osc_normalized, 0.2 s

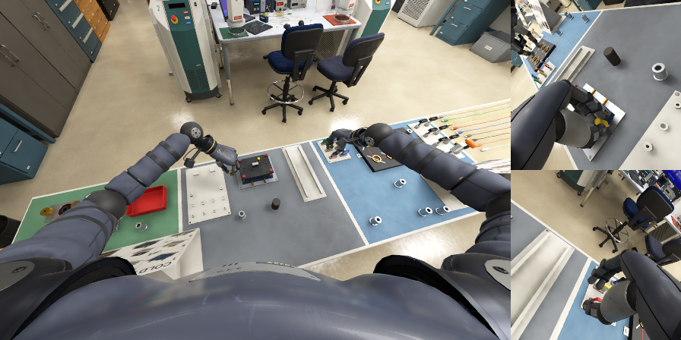R 576 -337 152, 0 0 -100, 97 24 0, 25, tips 15 27 125, 24 67 126, 6 66 125, -10 40 66, -22 39 60. L 485 106 124, 0 0 -100, 16 99 0, 4, tips 15 -38 124, 24 -57 125, 6 -58 125, -10 -41 58, -21 -41 53. Base. Head 0 59. Camera 118 0 735, 52 0 -85, -1 -100 0

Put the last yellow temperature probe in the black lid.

[0.000, 0.000, 0.000, 0.000, 0.000, 0.000, 0.48, 0.000, 0.000, 0.000, 0.000, 0.000, 0.000, 0.000, 0.000, 0.000, 0.000, 0.000, 0.000, 0.000, 0.000, 0.000, 0.092, -0.199, 0.005, -0.001, -0.002, -0.167, 1.00, 0.000, 0.000, 0.000, 0.000, 0.000, 0.000, 0.000, 0.000, 0.000, -0.006, -0.004, -0.005, 0.000, 0.000, 0.000, 0.000, 0.000, 0.000, 0.000, 0.000]
